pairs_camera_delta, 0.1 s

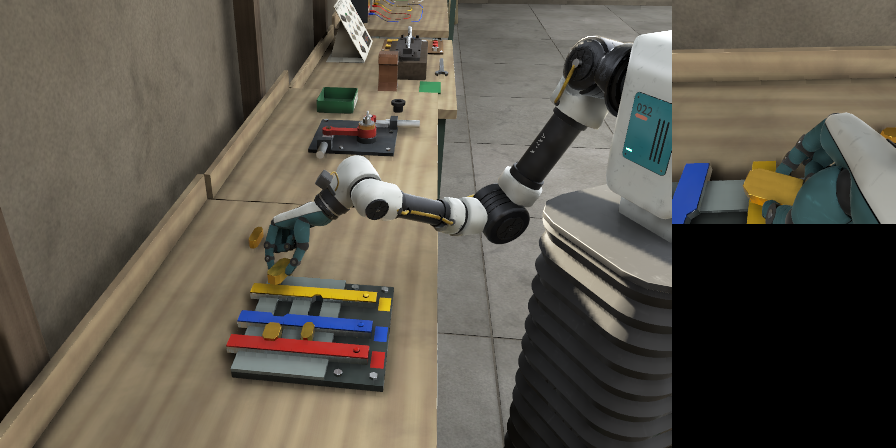R -107 79 1169, -26 97 -4, -89 -22 41, 13, tips 15 26 124, 16 64 126, 7 45 63, -10 43 56, -22 42 51. Base. Camera 723, -1 -87 -50

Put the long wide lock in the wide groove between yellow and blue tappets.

position x=+3 y=+16 z=-29 rotation rx=-0.1 ry=-8.0 rz=-4.7 grip=-13 thumb thumb_x=+3 thumb_y=+19 thumb_z=-5 index index_x=+3 index_y=-18 index_z=-6 middle middle_x=+0 middle_y=+0 middle_z=+1 ring ring_x=+0 ring_y=-1 ring_z=+0 little little_x=+1 little_y=+0 little_z=+0 | base forward=+0 left=+0 turn_left=+0.0
